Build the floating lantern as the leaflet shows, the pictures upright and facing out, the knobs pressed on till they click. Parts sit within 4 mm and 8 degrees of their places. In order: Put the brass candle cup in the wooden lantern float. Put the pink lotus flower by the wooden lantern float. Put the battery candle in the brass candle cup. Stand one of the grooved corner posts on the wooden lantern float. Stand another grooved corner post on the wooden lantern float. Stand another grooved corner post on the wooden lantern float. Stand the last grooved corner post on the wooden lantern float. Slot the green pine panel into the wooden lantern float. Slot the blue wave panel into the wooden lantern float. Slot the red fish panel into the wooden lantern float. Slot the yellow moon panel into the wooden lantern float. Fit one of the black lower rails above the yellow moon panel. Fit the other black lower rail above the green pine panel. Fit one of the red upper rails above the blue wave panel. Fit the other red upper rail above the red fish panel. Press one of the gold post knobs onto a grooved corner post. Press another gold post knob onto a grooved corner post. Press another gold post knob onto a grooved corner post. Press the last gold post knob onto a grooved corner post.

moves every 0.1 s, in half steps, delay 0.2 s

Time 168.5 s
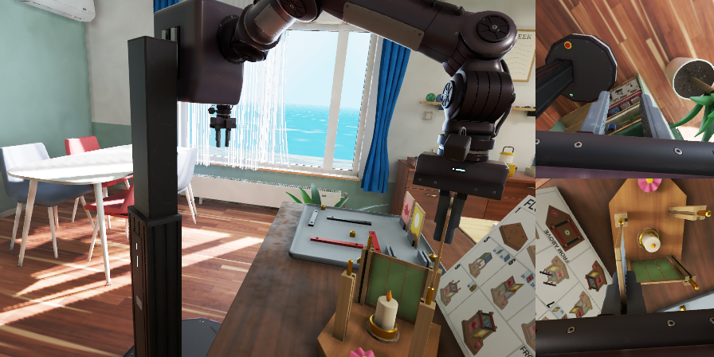C515 R572551361501600501417500555004e513453397 L453557591500600500574500567036e390467623

R496510500
R497508501
R498508499
R496508498
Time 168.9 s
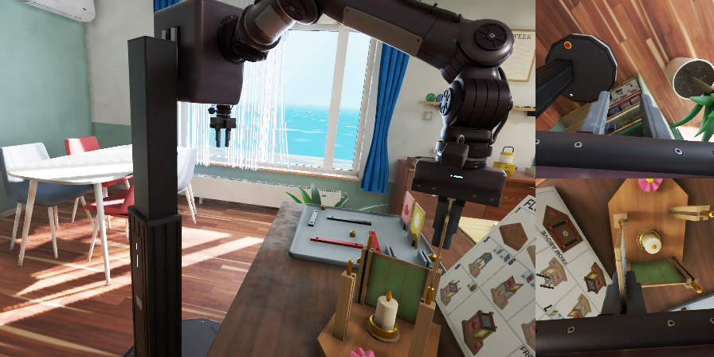C515 R572554361501600501417500555004e513454397 L453557591500600500574500567036e390467623

R496508500
R497508501
R497508501
hold
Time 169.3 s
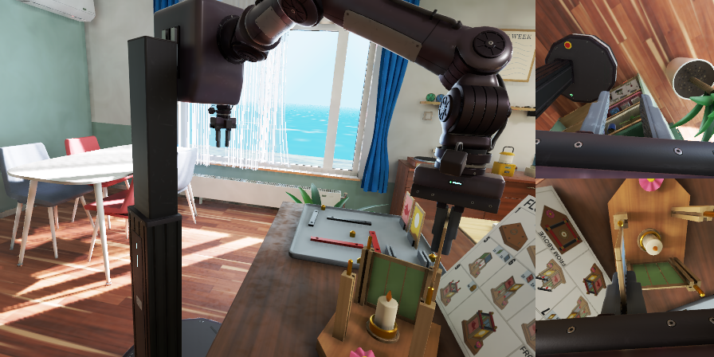C515 R572556361501600501417500555004e514455397 L453557591500600500574500567036e390467623

hold
hold
R497526501
R497554501
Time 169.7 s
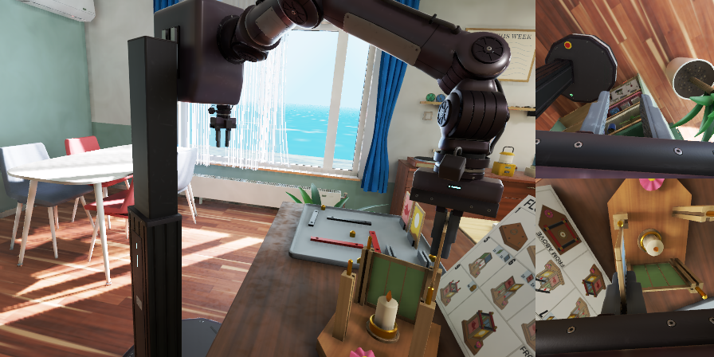C515 R572557361501600501417500555004e514456397 L453557591500600500574500567036e390467623

R498566499
R498568499
R497564501
R497556501
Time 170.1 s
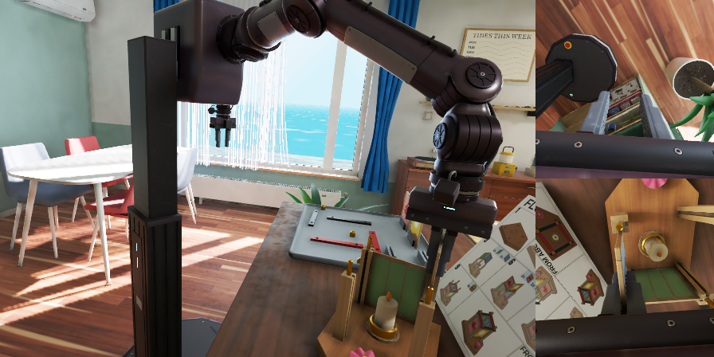C515 R572569361500600501417500555004e519462399 L453557591500600500574500567036e390467623

R498540499
R498522499498500499500e519504511
R503512493497500496500e526486515
R499514497499500497500e536478522
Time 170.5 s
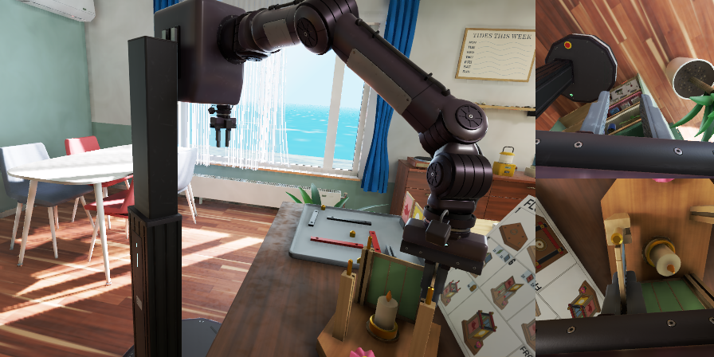C515 R573581361501600501417500555004e524466402 L453557591500600500574500567036e390467623

R498518499498500499500e540490524
R496522503e534504525
R494514504
R495502502503500499500
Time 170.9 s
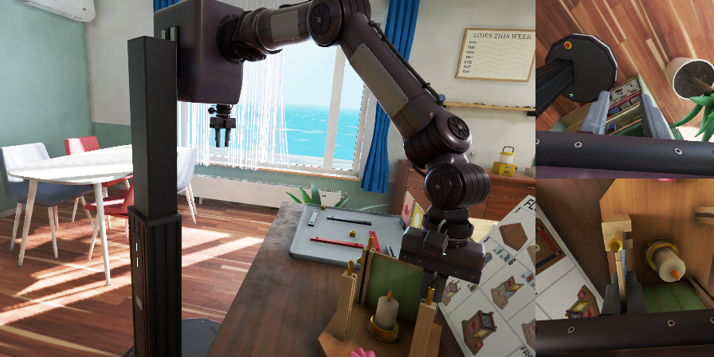C515 R573585360501600500417500555004e532464407 L453557591500600500574500567036e391467623

hold
hold
R496498503
R496498503500500500521
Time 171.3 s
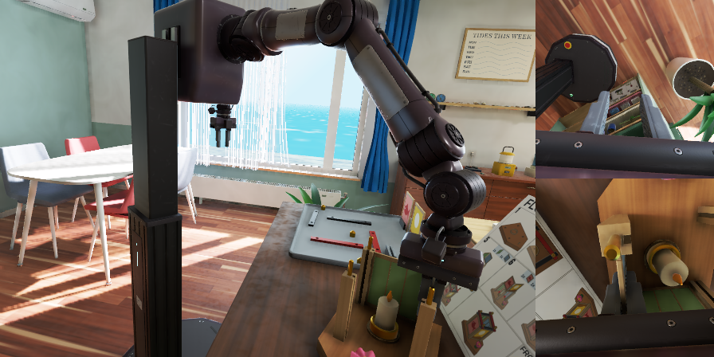C515 R573586360501600501417500555004e534464408 L453557591500600500574500567036e390467623

hold
hold
R497498501
R497498501
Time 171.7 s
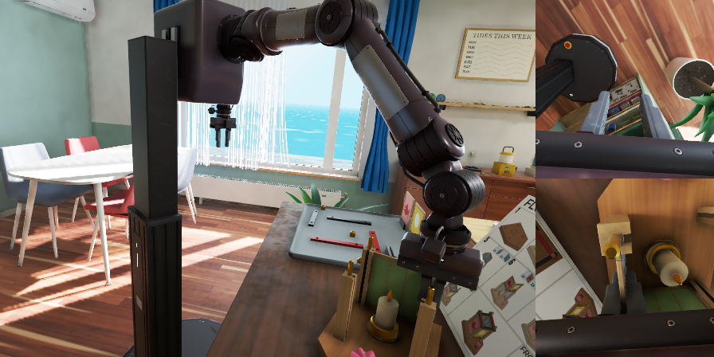C515 R573586361501600500417500555004e534464408 L453557591500600500574500567036e390467623

hold
hold
hold
R496482500
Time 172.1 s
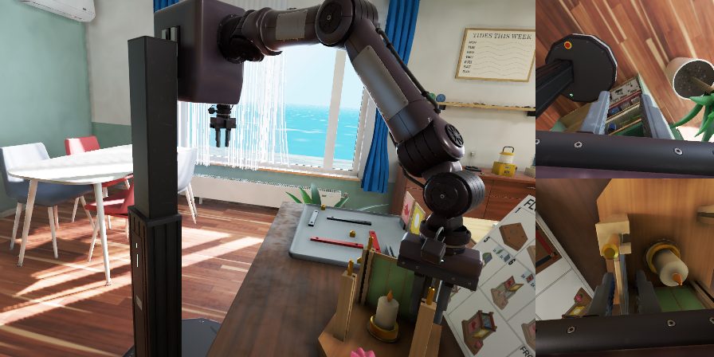C515 R572586361501600501417500555025e534464408 L453557591500600500574500567036e390467623

R496464500
R498440504
R503420508
R510412520
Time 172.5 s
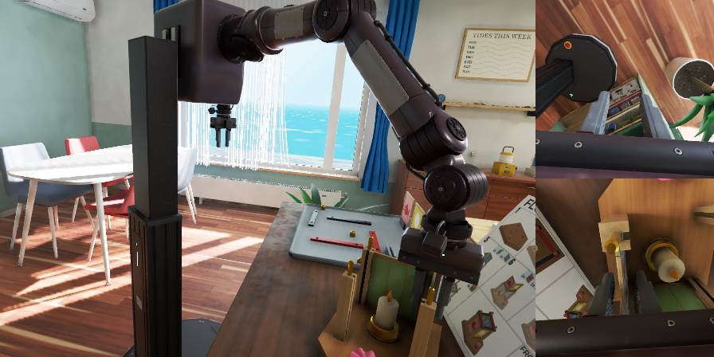C515 R572583361501600501417500555025e531461406 L453557591500600500574500567036e390467623

R527412546
R543426572499498502500
R557458594
R565488604
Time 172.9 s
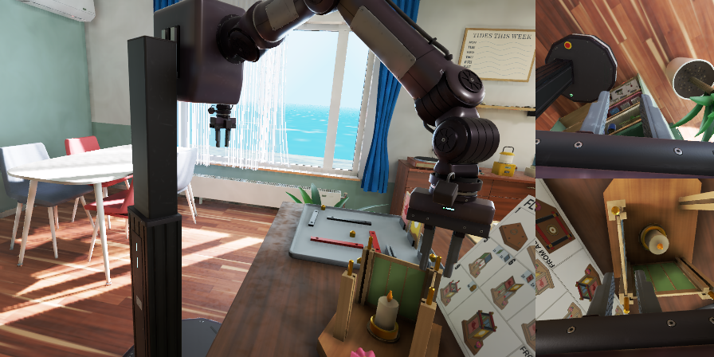C515 R576564366501600501417501555025e524447403 L453557591500600500574500567036e390467623

R566508607502498501500
R565518604
R563524604
R563526605500498500500
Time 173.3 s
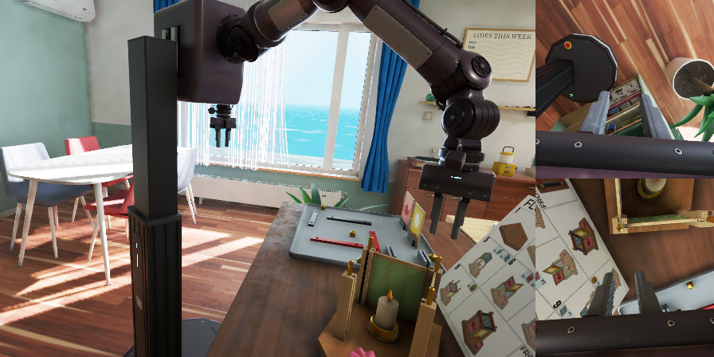C515 R592560391500600500416500554025e531450407 L453557591500600500574500567036e391467623

R563524604
R563524604
R563526605
R558522597
